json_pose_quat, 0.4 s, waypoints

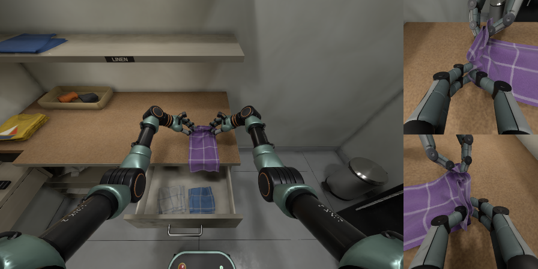R 708 -50 872, 31 69 -65, 95 -22 21, 0, tips 0 -6 146, 12 4 147, -12 4 148. L 707 49 872, 31 -68 -66, -95 -23 -21, 0, tips 0 7 146, 12 -4 148, -12 -4 147. Base. Head 0 48. Camera 134 0 1465, 67 0 -75, 0 -100 0
{"right": {"position": [0.708, -0.050, 0.872], "rotation": [0.174, -0.685, -0.598, -0.377], "gripper": 0.000, "thumb": [0.000, -0.006, 0.146], "index": [0.012, 0.004, 0.147], "middle": [-0.012, 0.004, 0.148]}, "left": {"position": [0.707, 0.049, 0.872], "rotation": [0.170, 0.688, -0.597, 0.375], "gripper": 0.000, "thumb": [0.000, 0.007, 0.146], "index": [0.012, -0.004, 0.148], "middle": [-0.012, -0.004, 0.147]}, "base": [0.000, 0.000, 0.000], "head": [-0.001, 0.837]}

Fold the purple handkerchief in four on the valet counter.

{"right": {"position": [0.709, -0.051, 0.869], "rotation": [0.171, -0.686, -0.600, -0.374], "thumb": [0.000, 0.022, 0.129], "index": [0.012, -0.018, 0.135], "middle": [-0.012, -0.020, 0.135]}, "left": {"position": [0.709, 0.049, 0.869], "rotation": [0.169, 0.690, -0.598, 0.372], "thumb": [0.000, -0.007, 0.140], "index": [0.012, 0.008, 0.142], "middle": [-0.012, 0.005, 0.142]}}
